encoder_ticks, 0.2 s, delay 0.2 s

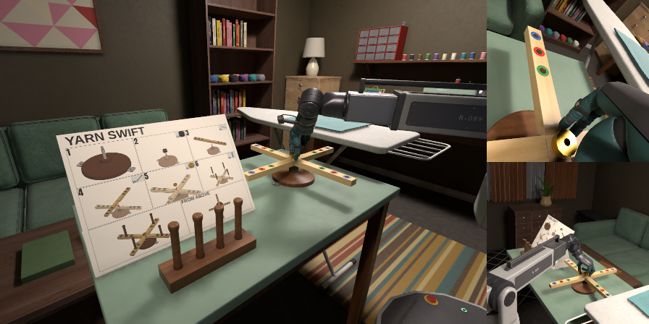R joints -31 92 95 -35 -80 73, 637 235 97, -1 0 -100, 77 -64 -1, 39, tips 15 21 122, 24 74 123, 6 74 123, -8 31 78, -19 32 70. Torso joints 543. Base. Camera 68 926 400, 73 -58 -36, -62 -79 0
1699,3089,95,1651,1139,2878,39,15,21,122,24,74,123,6,74,123,-8,31,78,-19,32,70,543,0,0,2048

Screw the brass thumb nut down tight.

1793,3091,41,1947,1414,2220,39,15,20,122,24,75,123,6,74,123,-8,31,78,-18,32,70,543,0,0,2048
